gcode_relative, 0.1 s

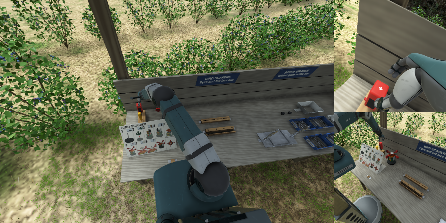R 753 279 260, 2 31 -95, 100 -4 1, 66, tips 15 7 124, 21 87 125, 4 87 125. Base. Camera 13 161 1051, 59 -11 -80, -17 -98 0

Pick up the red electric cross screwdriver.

G91 G1 X0.1 Y1.3 Z-0.8 A0.0 B0.0 C0.0 S66.1
